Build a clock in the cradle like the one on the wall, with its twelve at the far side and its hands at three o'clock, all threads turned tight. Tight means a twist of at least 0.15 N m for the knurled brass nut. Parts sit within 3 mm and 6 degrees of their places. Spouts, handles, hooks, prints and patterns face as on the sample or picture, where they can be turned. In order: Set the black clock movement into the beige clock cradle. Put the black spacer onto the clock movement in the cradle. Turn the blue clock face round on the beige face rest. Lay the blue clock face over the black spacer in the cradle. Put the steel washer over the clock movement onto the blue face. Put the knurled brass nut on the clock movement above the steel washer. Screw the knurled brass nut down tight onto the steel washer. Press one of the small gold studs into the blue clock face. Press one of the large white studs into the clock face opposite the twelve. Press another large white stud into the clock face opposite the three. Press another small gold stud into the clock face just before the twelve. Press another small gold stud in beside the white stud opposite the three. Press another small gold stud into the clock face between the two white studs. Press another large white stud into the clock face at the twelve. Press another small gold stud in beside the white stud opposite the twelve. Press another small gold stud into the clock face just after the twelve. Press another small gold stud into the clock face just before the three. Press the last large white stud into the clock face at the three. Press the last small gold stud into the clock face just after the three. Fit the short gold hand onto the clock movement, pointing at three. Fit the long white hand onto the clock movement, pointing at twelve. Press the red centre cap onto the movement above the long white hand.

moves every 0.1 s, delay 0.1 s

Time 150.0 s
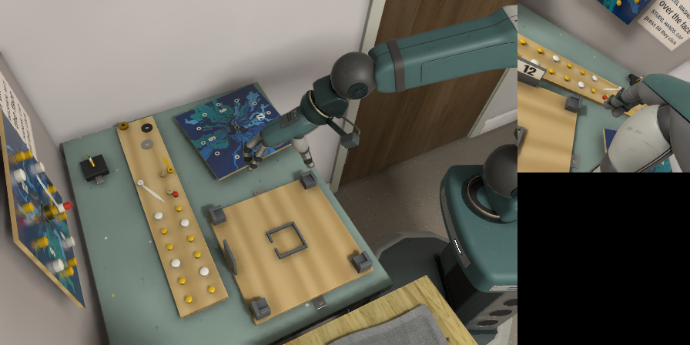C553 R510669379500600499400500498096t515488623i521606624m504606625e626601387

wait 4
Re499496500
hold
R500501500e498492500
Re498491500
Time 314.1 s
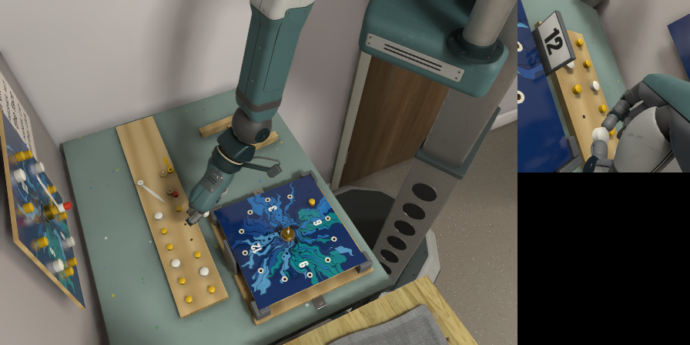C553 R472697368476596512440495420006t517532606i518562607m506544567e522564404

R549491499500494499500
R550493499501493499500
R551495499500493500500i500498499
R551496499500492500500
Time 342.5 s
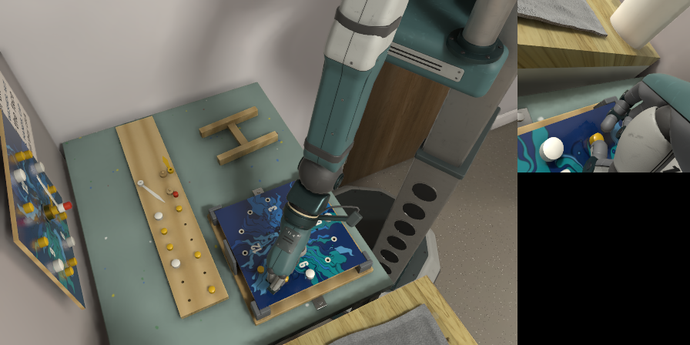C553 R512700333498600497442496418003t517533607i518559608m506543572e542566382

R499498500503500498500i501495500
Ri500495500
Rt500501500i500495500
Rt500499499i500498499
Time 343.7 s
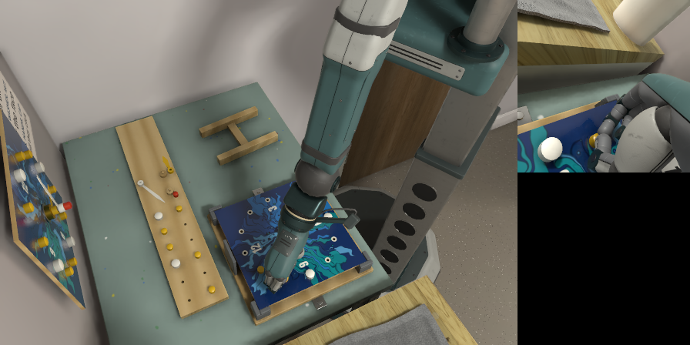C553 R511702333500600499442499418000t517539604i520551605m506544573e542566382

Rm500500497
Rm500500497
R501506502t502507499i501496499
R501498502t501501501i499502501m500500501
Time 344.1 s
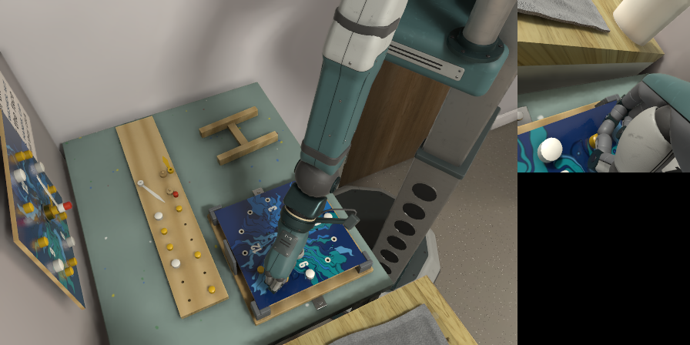C553 R511702332500600499442499418000t517539604i520550605m506544569e542567382

R495492498t501492502i498512502m500499504
R484488491500500501500t500489502i498515502m500500502
R470489486500500502500t500490501m500500502
R458492483501500503500i499505500m500500502
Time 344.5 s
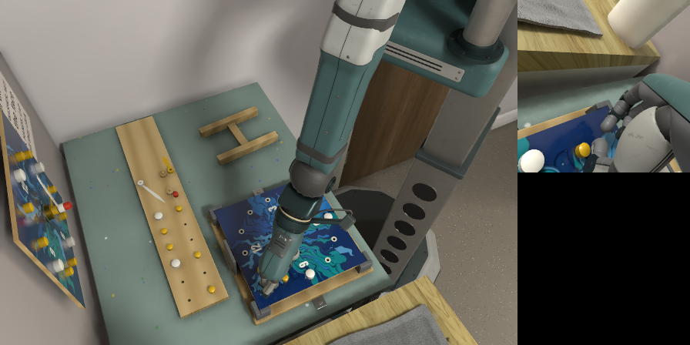C553 R507698330499600500442500418006t518532606i518562608m506543572e542565383

R450498485501500504500m500500503
R447504490501500505500
R451510498501500505500
R459516506501500505500
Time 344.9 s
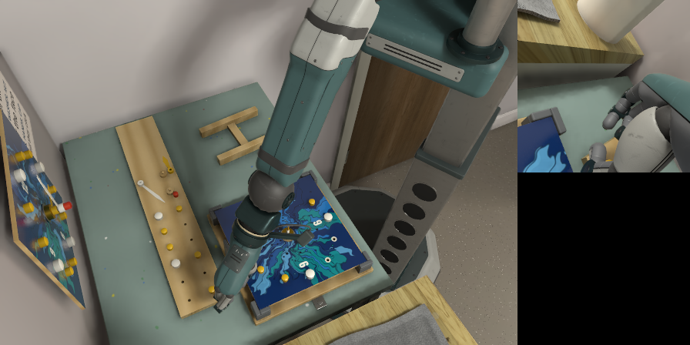C553 R486698324493600502442498418011t518529606i517565608m506543574e536572386

R471518512501500505500
R485517516501500504500
R496513513
hold
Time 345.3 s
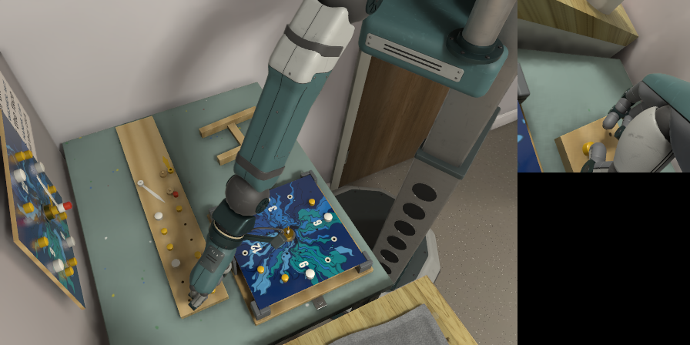C553 R475705329488599504442496418011t518528606i517565608m506543574e531581389

R500501502
hold
R500500501
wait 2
R500504500
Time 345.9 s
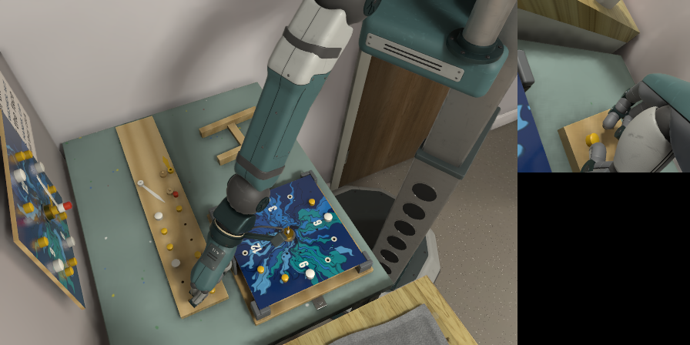C553 R475706330487599504442496418011t518528606i517565608m506543574e530582389

R500508501t500501500
R500509501t500502499i500498499m500500499
R500508500t500502500i500498500m500501500
Ri500498500
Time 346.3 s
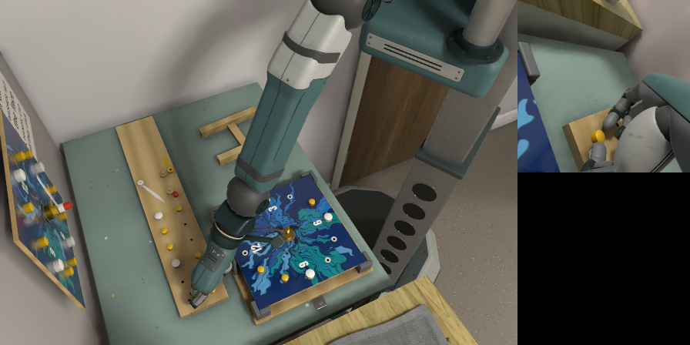C553 R475709330487599504442496418010t518529606i518565607m506543574e530585389

R500501500t500503499i500497499m500500498
Rt501505498i501495498m500500497
Rm500500497
R500501500t500504499i500496499m500500497
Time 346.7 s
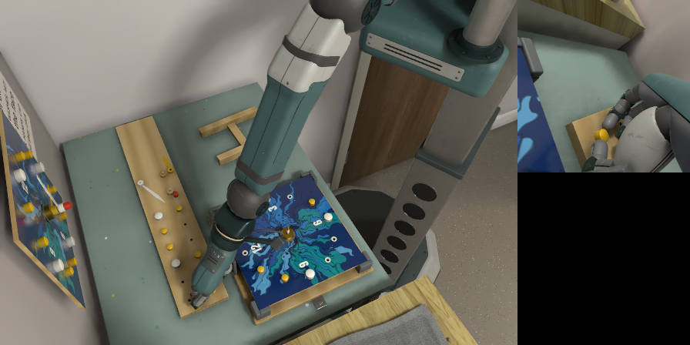C553 R475710330487599504442496418005t518532605i518562606m506544572e530586389

Rm500500497
Rt500503500i500497500m500500497
Rt500504499m500500497
Ri501496499m500500497
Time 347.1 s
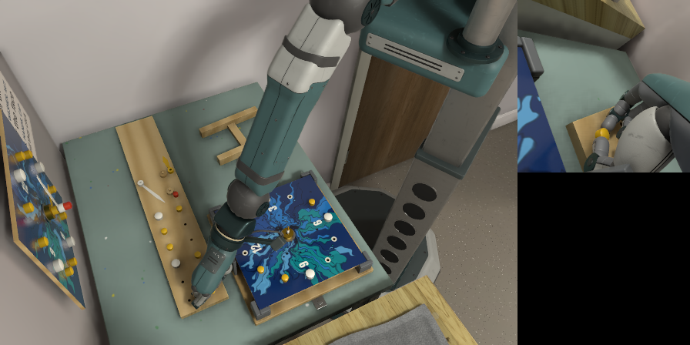C553 R475710330487599504442496418002t518535605i518560606m506544568e530586389

Rt500504499m500500497
R500499500t500503500i500497500m500500497
R500496501t500502500i500498500m500501498
R500490501t501501500i500499500m500501500
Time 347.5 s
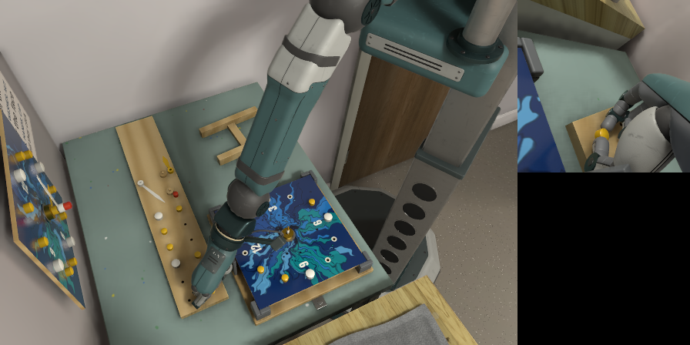C553 R475710330487599504442496418002t518535605i519559607m506544564e530586389

R500484500m500500502
R502480496500499500500m500500503
R505478493500498500500
R515474493500497500500t500501499m500500502
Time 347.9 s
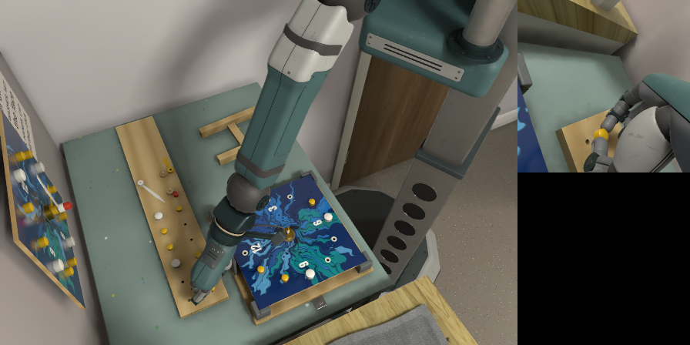C553 R475704329487599504443496418003t518534606i518560608m506544566e531580389

R525471494500496500500
R536473498500495500500
R543478503500495500500m500500501
R547485506500494499500
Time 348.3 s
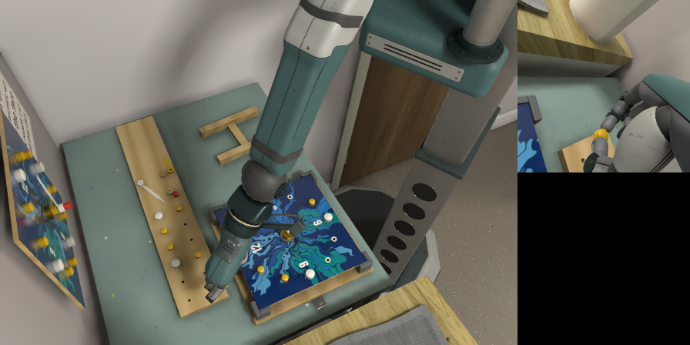C553 R485693327486599503447495415003t518534606i518560608m506544567e535567387

R548491508501494499500
R549497511501494499500m500500501
R549501513500494500500
R547506514500494500500
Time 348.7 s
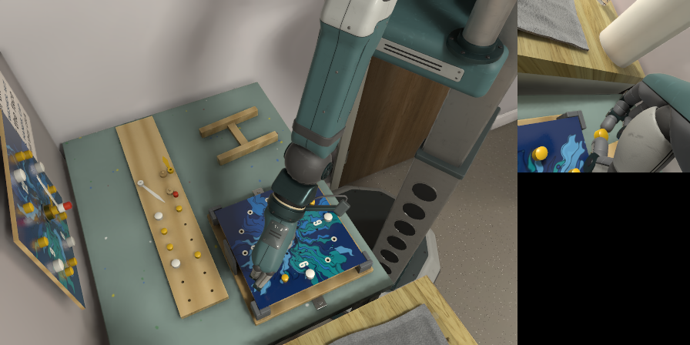C553 R506688331486599502455496411003t518534605i518560608m506544568e543556386

R546511516500494499500
R543517517500495499500
R538521517500495500500
R529519514500496500500
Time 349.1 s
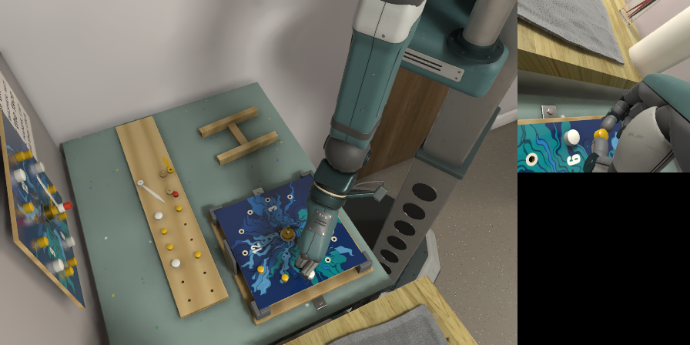C553 R525693339486599501463495407003t518534605i518560608m506544569e549555382

R519515510
R509509506
hold
R501500500
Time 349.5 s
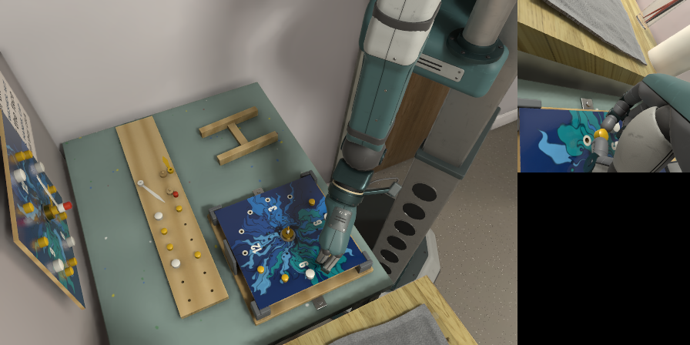C553 R533699343486599500466495406003t518534605i518560608m506544569e551560379

hold
hold
R500504500
R500508499500499500500
R500509499
